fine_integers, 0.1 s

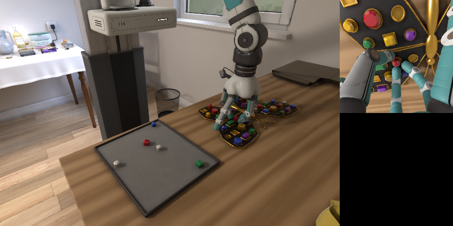R 598 128 23, 0 0 -100, 91 41 0, 21, tips 0 -19 147, 109 -36 132, 11 15 147, -11 15 147, -109 -35 132. Camera 931 -385 385, -70 50 -52, 59 81 -2
59776,12772,2251,-17102,-26324,-4,2122,0,-1862,14732,10944,-3594,13204,1099,1481,14682,-1109,1513,14687,-10899,-3543,13224

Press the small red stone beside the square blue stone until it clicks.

59747,12782,2538,-17100,-26320,-12,2216,0,-1862,14631,11121,-3613,13039,1156,1472,14686,-1207,1593,14691,-11199,-3643,12924
